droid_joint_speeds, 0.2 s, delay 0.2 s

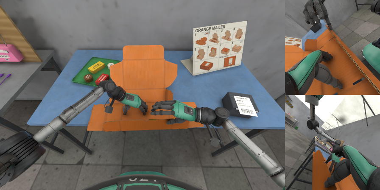R joints -6 41 -16 107 121 -56 -91, 349 -82 110, 14 72 -68, 13 67 73, 96, tips 7 -11 122, 21 101 125, 4 101 125, -13 101 122, -27 99 105. L joints 34 27 -47 86 72 -68 -58, 432 41 16, 0 -2 -100, 0 100 -2, 91, tips 16 7 125, 21 -99 126, 4 -98 124, -12 -101 122, -28 -100 105. Torso joints 325. Base. Head 0 48. Camera 98 0 577, 63 0 -77, 0 -100 0

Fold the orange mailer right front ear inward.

[-0.84, -0.26, 0.58, 0.13, 0.23, 0.25, -0.46, 0.10, 0.015, 0.030, 0.006, 0.000, -0.015, 0.003, 0.000, -0.007, 0.000, 0.000, -0.006, 0.000, 0.000, 0.000, 0.000, 0.00, 0.00, 0.00, 0.00, 0.00, 0.00, 0.00, 0.07, 0.000, 0.000, 0.000, 0.000, 0.000, 0.000, 0.000, 0.000, 0.000, 0.000, 0.000, 0.000, 0.000, 0.000, 0.000, 0.002, 0.000, 0.000, 0.00, 0.00, 0.00]
